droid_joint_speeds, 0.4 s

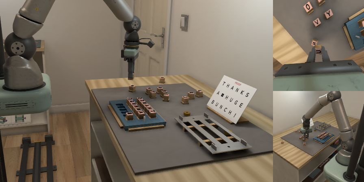R joints 6 24 7 115 -4 41 31, 494 0 96, 1 1 -100, -46 -89 -1, 19. Torso joints 522. Base. Camera 140 -1156 411, 30 90 -31, 95 -30 3

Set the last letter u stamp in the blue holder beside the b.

[0.38, -0.08, -0.33, 0.19, 0.21, -0.12, 0.18, 1.00, 0.000, 0.000, 0.000, 0.000]
